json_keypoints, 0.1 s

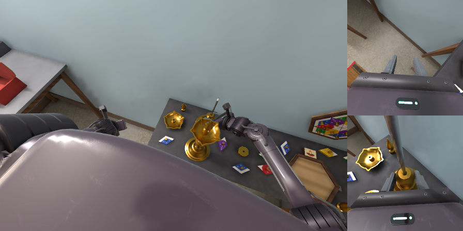R 546 21 107, 37 62 -69, 86 -51 0, 49. L 273 436 119, 36 34 -87, 68 -73 0, 44. Base. Camera 112 31 817, 43 22 -88, 45 -89 0
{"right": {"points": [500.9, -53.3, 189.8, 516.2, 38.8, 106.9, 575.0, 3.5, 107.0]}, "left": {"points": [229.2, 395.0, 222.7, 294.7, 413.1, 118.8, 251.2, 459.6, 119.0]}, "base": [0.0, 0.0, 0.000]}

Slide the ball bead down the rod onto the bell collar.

{"right": {"points": [500.8, -53.9, 189.1, 502.8, 45.6, 106.2, 586.9, -3.9, 106.2]}, "left": {"points": [229.3, 394.8, 222.8, 294.7, 412.8, 118.9, 251.3, 459.3, 119.1]}, "base": [0.0, -0.2, 0.000]}
